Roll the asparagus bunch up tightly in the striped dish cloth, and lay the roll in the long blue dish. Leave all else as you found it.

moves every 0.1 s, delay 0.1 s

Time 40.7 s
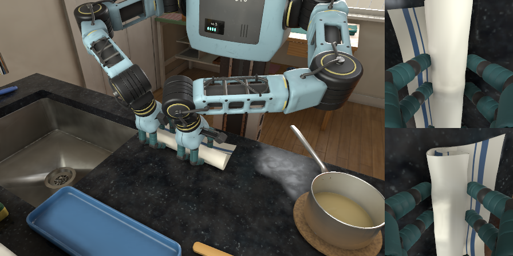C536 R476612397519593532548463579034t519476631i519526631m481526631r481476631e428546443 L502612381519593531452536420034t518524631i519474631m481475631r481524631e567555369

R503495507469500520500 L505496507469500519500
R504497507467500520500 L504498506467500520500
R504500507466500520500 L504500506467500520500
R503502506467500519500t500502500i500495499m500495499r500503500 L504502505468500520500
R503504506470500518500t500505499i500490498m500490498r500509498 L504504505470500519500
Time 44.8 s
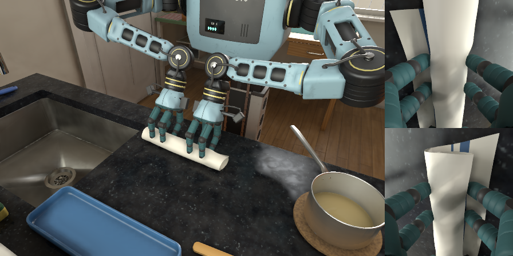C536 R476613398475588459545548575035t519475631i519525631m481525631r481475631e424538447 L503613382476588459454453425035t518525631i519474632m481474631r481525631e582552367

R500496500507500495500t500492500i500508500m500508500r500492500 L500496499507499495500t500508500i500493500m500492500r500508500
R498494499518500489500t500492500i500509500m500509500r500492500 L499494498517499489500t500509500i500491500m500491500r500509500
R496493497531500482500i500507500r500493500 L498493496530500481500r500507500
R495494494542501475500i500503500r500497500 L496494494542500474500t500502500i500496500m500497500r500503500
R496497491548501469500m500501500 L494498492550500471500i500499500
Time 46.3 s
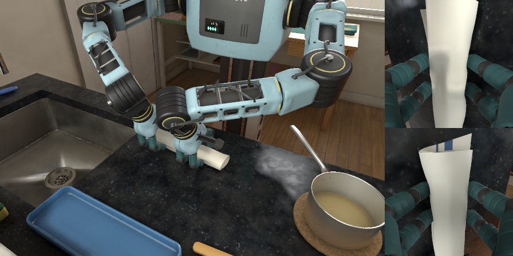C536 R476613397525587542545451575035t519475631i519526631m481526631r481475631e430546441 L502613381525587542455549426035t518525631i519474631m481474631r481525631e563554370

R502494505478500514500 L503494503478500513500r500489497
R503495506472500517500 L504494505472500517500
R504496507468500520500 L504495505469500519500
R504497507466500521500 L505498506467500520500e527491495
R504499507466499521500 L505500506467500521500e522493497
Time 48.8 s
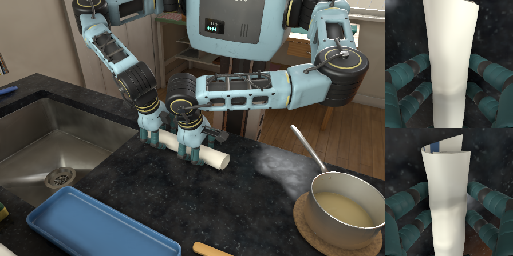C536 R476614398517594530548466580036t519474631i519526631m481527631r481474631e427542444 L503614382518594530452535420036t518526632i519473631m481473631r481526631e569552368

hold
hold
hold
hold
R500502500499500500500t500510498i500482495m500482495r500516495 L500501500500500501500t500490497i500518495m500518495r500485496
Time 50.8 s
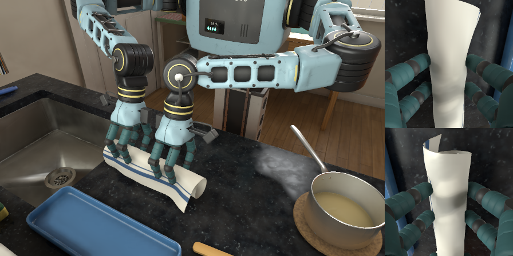C536 R458603366486596475548529583031t519476630i519524631m481524631r481476631e427532443 L485603351487596476453473416035t518524631i519473631m481474631r481525631e569543366

R477501462481499511500e505503495 L478500462480499512500
R478501463482499510500e507504492 L479500463481499511500
R479501466488499507500i500479492m500479492r500522492 L481500465487500508500
R482501469t500510498i500483495m500483495r500517495 L483500469492500505500
R485500474t500505499i500489497m500490497r500510497 L486500474496500503500
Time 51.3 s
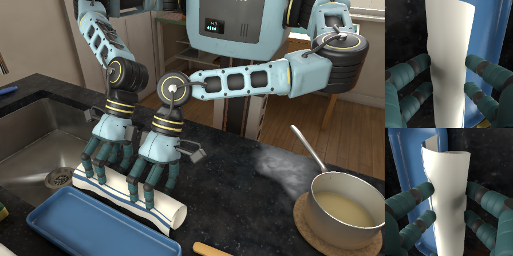C536 R448603348474584453541554574029t519477630i519523631m481523631r481477631e429533440 L476604333475585454459448425034t518524631i519474631m481474631r481525632e565544367

R488500480t500503500i500492498m500492498r500508498 L489499479
R492499489t500504500 L493498487
Ri500491498m500491498
R499499500t500505499i500490497m500489497r500510498
Rt500507498i500488496m500487496r500511497
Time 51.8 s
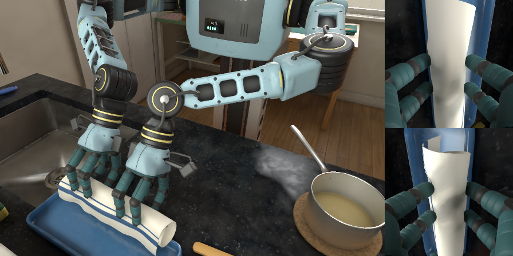C536 R444603341474584452540555573030t519477631i519523631m481524631r481477631e433535437 L472604326474584453460446426034t518524631i519474631m481474631r481525632e560545369

Rt500506499i500489497m500489497
Rt500504499i500491498m500491498r500508498
hold
hold
Rt500505499
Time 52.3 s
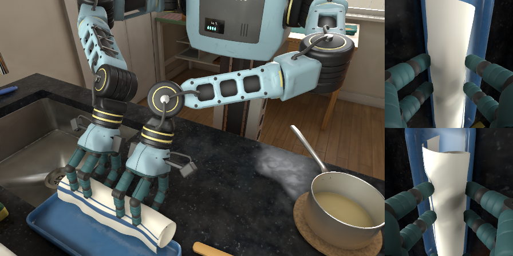C536 R444603341474584452540555573030t519477631i519523631m481524631r481477631e433535437 L472604326474584452460446426034t518524631i519474631m481475631r481525631e560545369

hold
hold
Ri500490497m500490497r500509498
hold
Rt500506498i500488496m500488496r500511497
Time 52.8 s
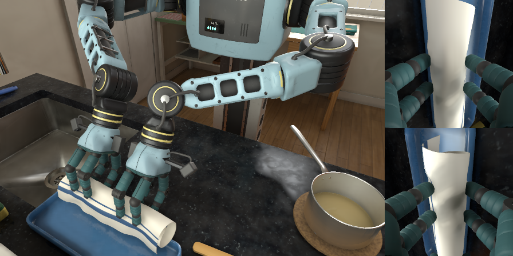C536 R444603341474584452540555573030t519477631i519523631m481524631r481477631e433535437 L472604326474584452460446426034t518524631i519474631m481475631r481525632e560545369

Rt500507498i500487496m500487496r500512496
L501499501
R499502498t500505499i500491498m500491498r500508498 L499501497
R496505493 L496503492t500486496i500523492m500523492r500477492
R493509487501500500500 L493507487r500478492
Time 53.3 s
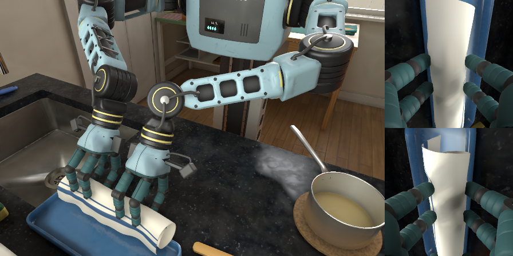C536 R444604340474584452540555573029t519477630i519523631m481523631r481477631e433536437 L471604325474584452460446426034t518524631i519474631m481475631r481525631e560545369

R491511484 L491509484501500500500t500490497i500516495m500516495r500485495
R490511482501500500500r500509498 L490511482t501495499i500510498m500510498r500492498
R490512481 L489511481
R490511482 L490510482t501493499i500511498m500511497r500491497
R491510483500499500500 L490509483t500492498i500513497m500513496r500489497
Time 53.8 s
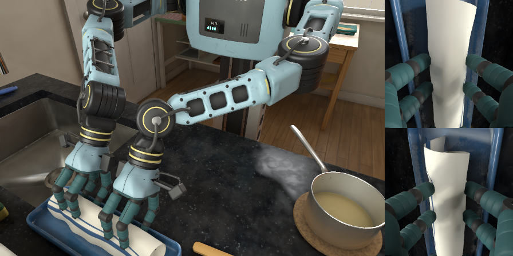C536 R440609332474585454541553574029t519478630i519523631m481523631r481477631e441541432 L467609317474585454459447426035t519525631i519473631m481474632r481524631e552548373

R492507486 L492507486t500491498i500514497m500514496r500488497
R494506489m500491498 L494505490t500492498i500514496m500515496r500487496
R496506493m500492498 L496505494t500491498i500514496
Lt500492498i500512497m500513497r500488497
R499507499500500500500 Lm500511497
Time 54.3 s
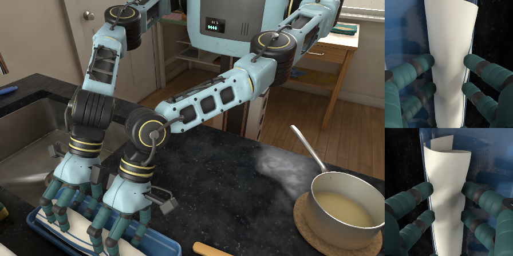C536 R437610327474585453541553574028t519476631i519521631m481521631r481476631e452546427 L464610312474584453460446426030t519523631i519477630m481477631r481524631e539549381

Rt500507499i500492498m500492498r500512497 Lt500492498i500512497m500512497r500487497
Rt500508498i500490497m500490497r500514496 Lt500491497i500514496m500514496r500485496
R500506499t500508498i500494498m500494498r500512497 Lt500493498i500507498m500507498r500490497
Rt500507499r500512498 Lt500493499i500505499m500505499r500491498
Rt500507499i500495499m500495499r500513498
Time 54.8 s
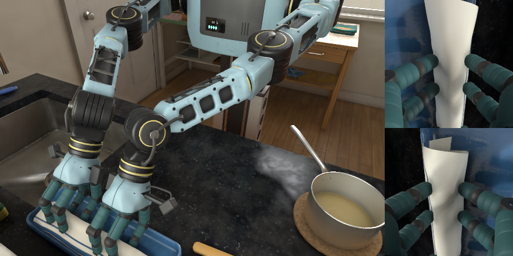C536 R437610327474584453541554574026t519476631i519518630m481518630r481475631e453546426 L464610312474584453460446426028t519524631i519480630m481481630r481525631e538549383

Rt500508498i500493498m500493498r500514496 Lm500504499
Rt500510498i500492498m500492498r500516496 Li500505499
Rt499511497i500491497m500490497r500518495 Lm500505499
Rt499512497i500489496m500489496r500519494 Li500507498m500506498r500489497
Ri500488496m500487496r500520494 Lt500491498i500508498m500508498r500487497
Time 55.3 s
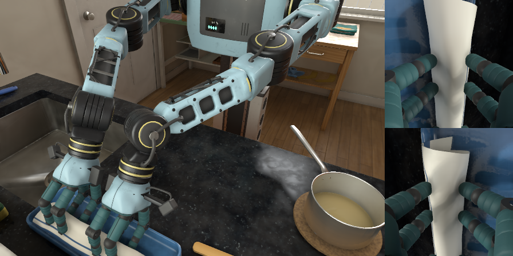C536 R436611326474584453541554574026t519476631i519518630m481519630r481474631e453546426 L464610312474584452460446426029t519525631i519480630m481480630r481525631e538549383

Rt500509498i500493498m500492498r500515496 Lt500490497i500509497m500509497r500486496
Rt500507499i500496499m500496499r500512497 Lt500489497i500511497m500511497r500485496
Rm500495499 Lt500488497i500512496m500512496r500483495
Ri500494498m500494498r500513496 Lt500491498i500509498m500509498r500486497
Rt500509498i500492498m500492498r500515496 Lt500494499i500504500m500504500r500491498
Rm500492497
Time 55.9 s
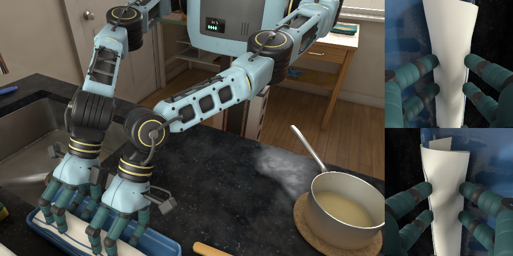C536 R436610327474584453541554574027t519476631i519519630m481519630r481474631e453546426 L463610312474584452460446426026t519524631i519481629m481481629r481524631e538549383

R501505500t500506499i500496499m500496499r500511498 L501505500t500496499i500501500m500501500r500494498
R501504500t500498500i500505500m500505500r500502499 L501504499t500502500i500494501m500494501r500501500
R501502500t500493501i500512501m500512501r500495500 L501503499t500507500i500488501m500488501r500507500
R501500501t500492501i500513501m500513501r500494500 L501500500t500508500i500488501m500488501r500507500
R503493504t500494501r500494500 L503493505t500506500i500491500r500507500
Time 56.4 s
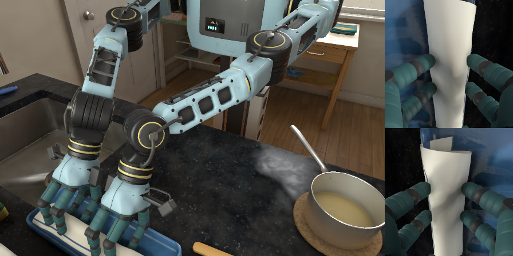C536 R436611326474585453541553574034t519473631i519523630m481523630r481472631e453546426 L463611311474584453460446426035t519527631i519476631m481476631r481527631e537549383

R505486509t500497500r500497500 L506486510t500503500i500496500r500503500
R508479515t500500499i500502500m500502500r500499500 L509479515t500501500
R510473519 L512474519t500499500
R514468525502500498500e472474513 L515468525503500499500
R517464532505500497500e474471515 L519464531506500497500e529480481
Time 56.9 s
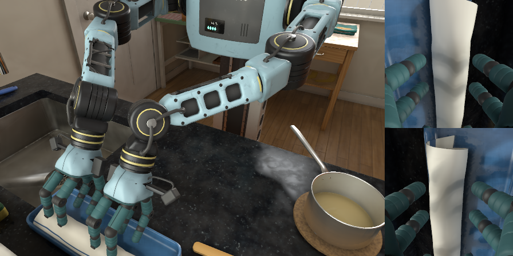C536 R438605329474584453540554574048t519468631i519532631m481532631r481468631e444541430 L465605314474584452460446426049t519533631i519468631m481468631r481532631e547547375

R520462538510500495500e479473514 L522462537510500495500e523477485
R522462541514500493500e485475513 L523462541514500492500
R522466540515500491500 L522466540516500491500
R521471537515499492500 L521471537515501491500
R517478532513499493500 L517477532513501492500
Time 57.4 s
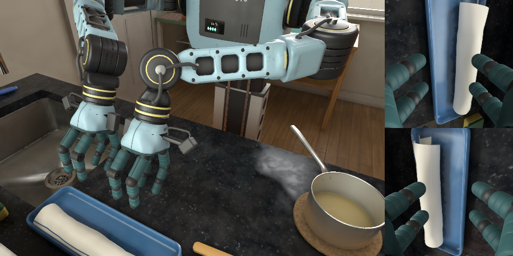C536 R447590345480591465544541580048t519468631i519532631m481532631r481468631e433529437 L474590330480591464457459419048t519532631i519468631m481468631r481532631e559538368

R514482525510500494500 L514482525510500494500
R510489517507500496500 L509489517507500496500
hold
hold
hold
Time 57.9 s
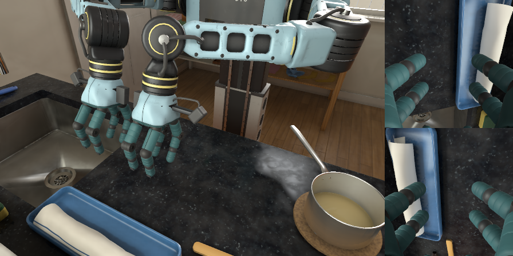C536 R452583355487596477546526585048t519468631i519532631m481532631r481468631e431525439 L479583340487596477454474415048t519532631i519468631m481468631r481532631e561535368

hold
hold
hold
hold
hold
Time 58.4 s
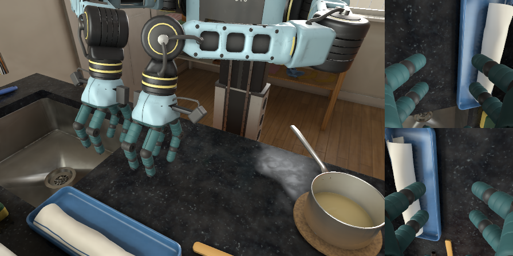C536 R452583355488597478546526585048t519468631i519532631m481532631r481468631e431525439 L479583340488597478454475415048t519532631i519468631m481468631r481532631e561535368

hold
hold
hold
hold
hold
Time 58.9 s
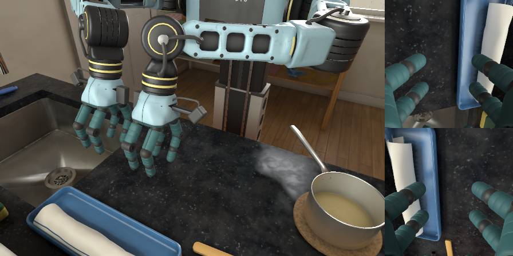C536 R452583355488597478546526585048t519468631i519532631m481532631r481468631e431525439 L479583340488597478454475415048t519532631i519468631m481468631r481532631e561535368

done
